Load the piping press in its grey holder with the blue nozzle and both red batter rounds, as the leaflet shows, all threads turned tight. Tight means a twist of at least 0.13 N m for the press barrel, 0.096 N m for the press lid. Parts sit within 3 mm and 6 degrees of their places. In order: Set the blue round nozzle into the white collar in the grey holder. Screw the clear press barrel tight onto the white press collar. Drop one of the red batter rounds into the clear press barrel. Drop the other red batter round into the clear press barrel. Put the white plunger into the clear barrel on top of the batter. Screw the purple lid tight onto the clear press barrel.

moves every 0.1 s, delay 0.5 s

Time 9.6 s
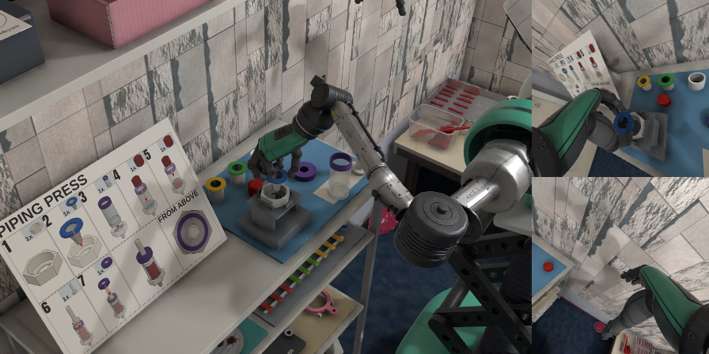C541 R575684619500600500418501558096t515488623i521606624m504606625r487607622l472604602e663672643 L512727511500600500600500501042t515483624i524427626m506425625r490459558l478459553e574690434

hold
hold
hold
L500499500500499500500t500497500i500502500m500502500
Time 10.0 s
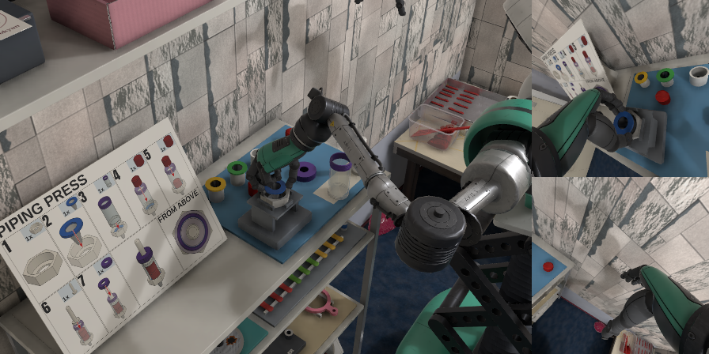C541 R575684619500600500418501558096t515488623i521606624m504606625r487607622l472604602e663672643 L512733511500600500600500501042t515483624i524427626m506425625r490459558l478459553e574692433

Lt500501500i500501500m500501500
Li500499500m500499500
L501499500500499500500t500501500i500498500m500498500
L506494503500496500500t500502500i500497500m500497500
L513489508500493500500t500503500i500497500m500497500
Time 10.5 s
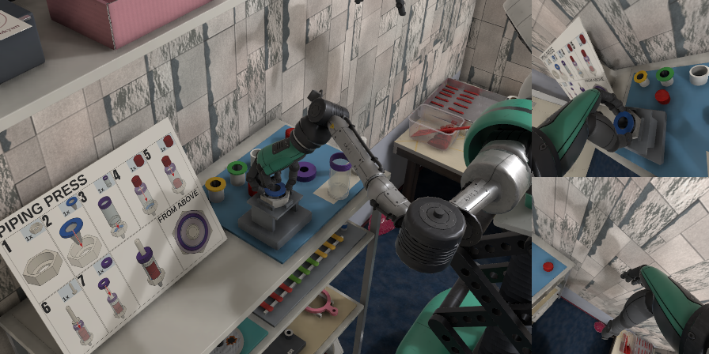C541 R575684619500600500418501558096t515488623i521606624m504606625r487607622l472604602e663672643 L512734511500600500600500502042t515483624i524426626m506425625r490459558l478459553e574692434

L525487516500488500500t500508500i500490500m500492500r500500502l500500502
L534488523500484500500t500510500i500487500m500489500r500501504
L540491526499482500500r500500504l501503503e488454530
L542494527499481500500t500504500m500495500r500500503l501502503
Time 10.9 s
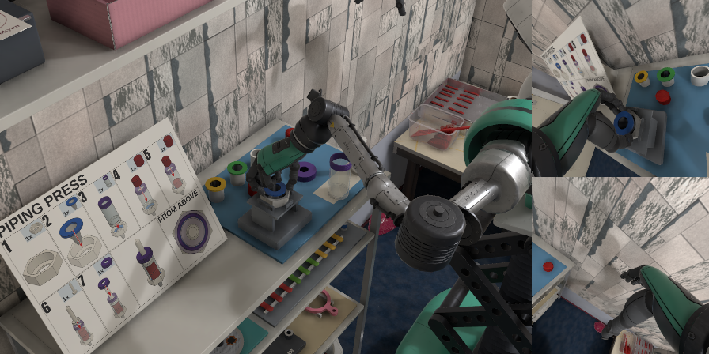C541 R575684619500600500418501558096t515488623i521606624m504606625r487607622l472604602e663672643 L512733511500600500600500505046t515485624i524424626m507423625r490459558l478459553e573690434

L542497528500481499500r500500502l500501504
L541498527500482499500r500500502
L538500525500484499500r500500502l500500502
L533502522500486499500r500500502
